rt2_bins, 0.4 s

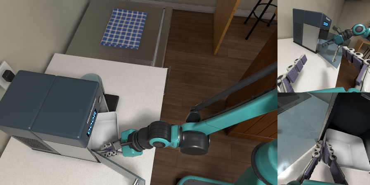R 648 -113 81, 73 16 -67, 29 -95 9, 7. L 550 88 148, 43 -90 -7, -80 -42 44, 116. Camera 475 65 855, 11 -50 -86, -98 -19 -2

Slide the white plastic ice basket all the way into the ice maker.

0 128 128 128 128 129 127 220 128 128 128 128 128 128 0
